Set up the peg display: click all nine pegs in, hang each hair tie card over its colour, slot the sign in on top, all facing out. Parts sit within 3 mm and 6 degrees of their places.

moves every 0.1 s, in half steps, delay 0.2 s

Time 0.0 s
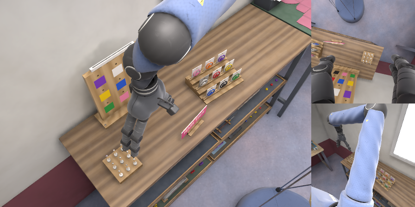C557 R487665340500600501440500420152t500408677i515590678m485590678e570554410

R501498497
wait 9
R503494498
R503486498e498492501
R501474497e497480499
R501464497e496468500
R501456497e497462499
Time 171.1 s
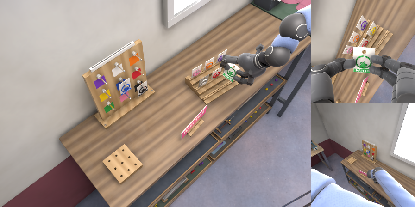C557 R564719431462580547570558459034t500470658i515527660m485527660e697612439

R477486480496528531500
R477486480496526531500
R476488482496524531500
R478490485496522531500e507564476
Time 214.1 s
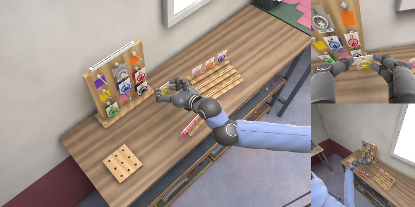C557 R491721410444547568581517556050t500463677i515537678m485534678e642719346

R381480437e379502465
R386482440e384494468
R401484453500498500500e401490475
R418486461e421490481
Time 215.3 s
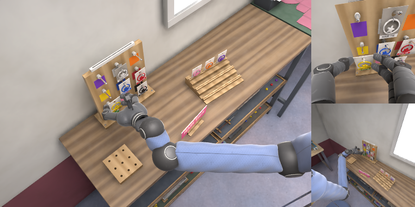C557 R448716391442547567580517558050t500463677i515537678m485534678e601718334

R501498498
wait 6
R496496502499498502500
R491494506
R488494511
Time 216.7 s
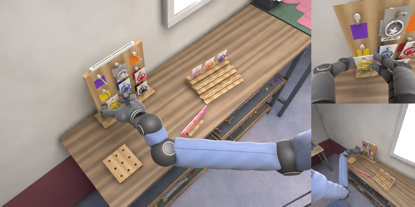C557 R445715394441547566579518558050t500463677i515537678m485534678e600717336

R483496515
R486498514
R487498513
R493500507
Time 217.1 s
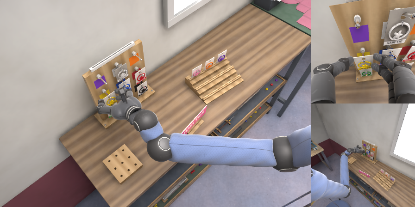C557 R442715398441547566579518558050t500463677i515537678m485534678e597716339

R496500502
hold
hold
hold
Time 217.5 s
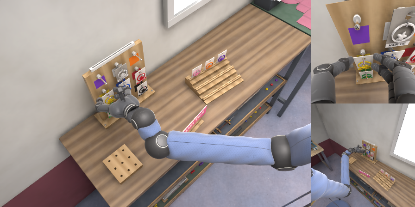C557 R440716399441547566579518558050t500463677i515537678m485534678e596716339

Rt500501500i500498500
Rt500501500i500499500
Rt500498500i500502500m500502500
Rt500497500i500503500m500503500
Rt500496500i500504500m500504500
Ri500502500m500504500
hold
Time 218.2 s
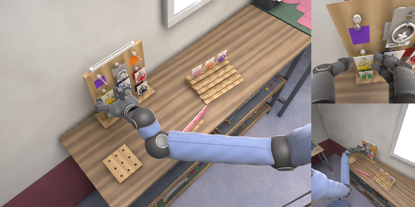C557 R440716399441547566579518558056t500460677i515540678m485537678e596716339

hold
R506496492
R514494483
R535492470e524508492
R560492458e542512485
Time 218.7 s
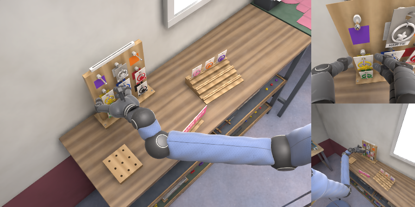C557 R441716399441547566579518558059t500459677i515540678m485539678e597716339

R586496466500502500500e563516485
R609502489500506500500e584518494
R622508519e600516509
R622512541501506498500e608510522
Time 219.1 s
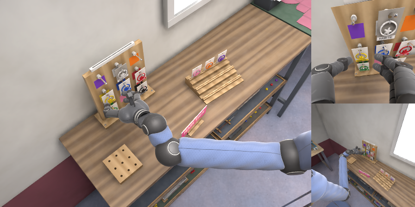C557 R455715392441547566580518558059t500459677i515540678m485539678e611720336

R618516553503506499500e611502532
R614516560502508501500e612496537
R612518563e615490541
R610518562501506498500e617484545
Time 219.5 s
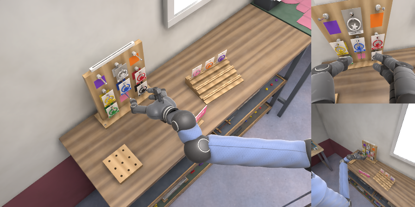C557 R481718401444547568582518555059t500459677i515540678m485539678e635721342

R609518564e617476548
R608518568500506500500e621470550
R607518570e622462551
R607518570502504501500e624454552
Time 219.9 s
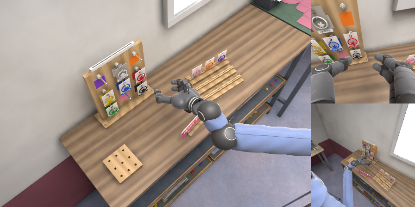C557 R504722416447547570584518552059t500459677i515540678m485539678e659716352

R604518568503504499500e620446552
R600520567e611442550
R588518562500504500500e597442546
R572516554
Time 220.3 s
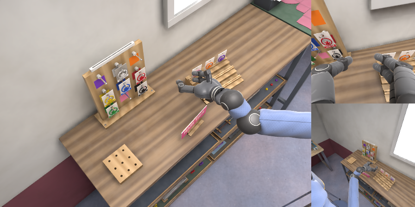C557 R526727431449547572585517549059t500459677i515540678m485539678e684705362

R550512541
R530512527
R514506514
hold
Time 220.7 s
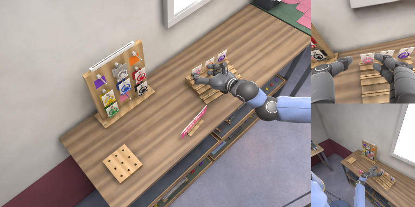C557 R540731442450547573586518548059t500459677i515540678m485539678e696698367

hold
hold
R499498497
hold
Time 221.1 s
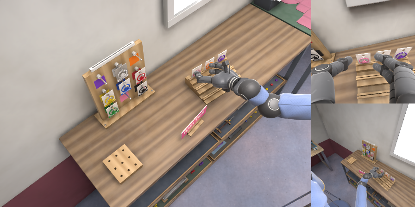C557 R541732444450547573586518548059t500459677i515540678m485539678e697697368

hold
hold
R498496496
hold
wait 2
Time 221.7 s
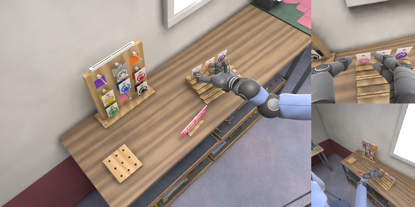C557 R541732444450547573586518548059t500459677i515540678m485539678e696697368

hold
R501496498
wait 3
R496508502
R492522509e492500509
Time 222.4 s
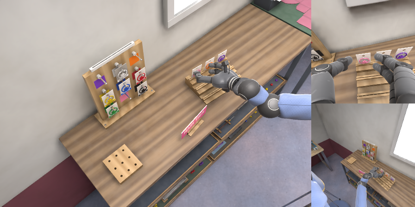C557 R541732444450547573586518548059t500459677i515540678m485539678e697697368

R484528520e486502514
R480528530501500498500e479504517
R479522527e480504515
R484512520
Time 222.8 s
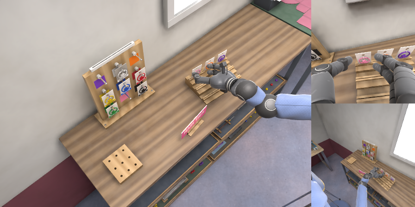C557 R538737447450546573586517547059t500459677i515540678m485539678e693698370

R489502512
R495498504
hold
R500496500
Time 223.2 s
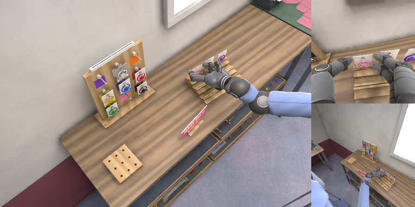C557 R535740452451547573586517548059t500459677i515540678m485539678e690699371

hold
hold
hold
Rt500505500i500495500m500495500
hold
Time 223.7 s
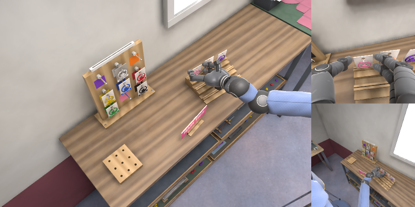C557 R535740452451547573586517548059t500459677i515540678m485539678e690699371

Rt500501500i500499500m500500501
Rt500503499i500497499m500498500
hold
hold
R501484496t500503500
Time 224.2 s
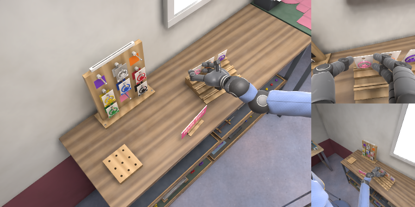C557 R535740452451547573586517548052t500462676i515537678m485536678e690699371

R498466492
R488448475i500497500e498498506
R472440452500498500500m500499500e484508499
R442450429500496500500e453528483
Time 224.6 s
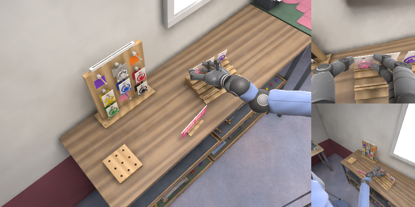C557 R535736451450547573586517548050t500463677i515537678m485535678e690699372

R416468414500494500500e423546467
R399486413500494500500e404552460
R394498417502494501500e398550458
R392508420502496501500e395544458
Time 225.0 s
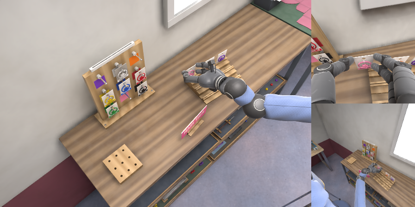C557 R521727436448547571585517551050t500463677i515537678m485534678e675707366

R391514422500496500500e395538459
R388518427500494500500e396530461
R387520431500494500500e399524464
R389524435500494500500e403518466
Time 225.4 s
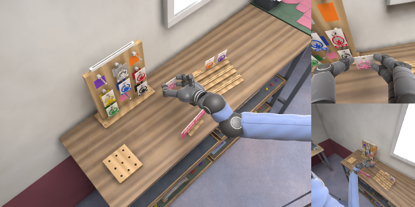C557 R498730420445547569583517554050t500463677i515537678m485534678e652716356

R392526442499494502500e407514469
R406524454e421508478
R423520467500496500500
R448512484
